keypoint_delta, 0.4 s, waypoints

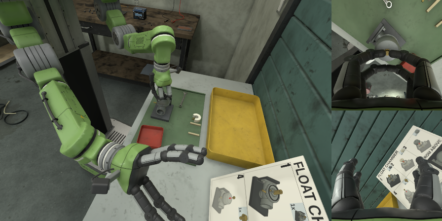R 56 298 86, 89 -11 -44, -18 80 -57, 126, tips 18 -74 147, 18 74 147, -18 74 147, -18 -74 147. L 6 473 531, 0 100 0, 44 0 -90, 5, tips 18 11 130, 18 -10 130, -18 -6 129, -18 6 129. Base. Camera 591, 5 72 69, 100 -7 0

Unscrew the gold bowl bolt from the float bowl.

R500500500500500500501500501t500500500i500500500m500500500r500500500 L513501490509500519492500482t500493496i500513493m500509494r500491494 B500500500
